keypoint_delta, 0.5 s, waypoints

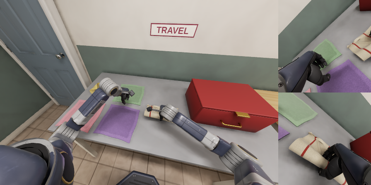R 160 589 381, 0 100 0, 23 0 97, 32, tips 15 19 124, 21 66 125, 4 66 125, -12 66 122, -28 68 109. L -94 483 440, 0 100 0, -29 0 -96, 28, tips 15 -25 124, 21 -68 125, 4 -69 125, -12 -69 121, -27 -71 110. Base. Head 12 43. Camera 1406, 0 68 73, 100 0 0

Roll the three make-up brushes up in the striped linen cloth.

R500500500507500530493500470t502523496i499487498m500492498r500491499l500491500 L500500500501500504499500496t500500500m500500500r500500501l500500500 B500500500
